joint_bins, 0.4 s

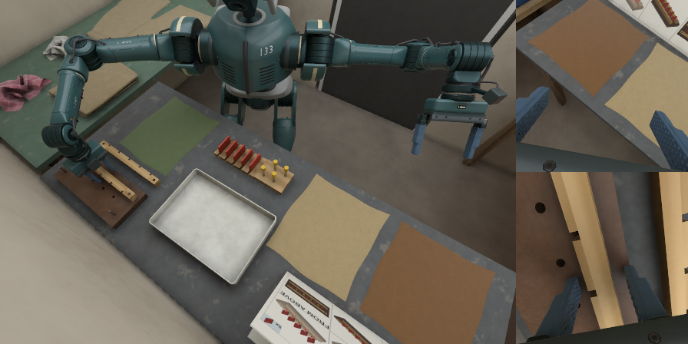R joints 116 70 -124 86 -80 82 -48, 461 -468 841, 0 0 -100, -87 49 0, 48. L joints 132 97 -97 104 88 -83 7, 422 520 1050, 67 0 -74, 0 -100 0, 110. Torso joints 267. Base. Camera 815 136 1576, -49 -9 -87, -12 99 -4

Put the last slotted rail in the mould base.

135 128 132 129 129 138 129 112 128 128 128 128 128 128 128 255 128 128 128 128
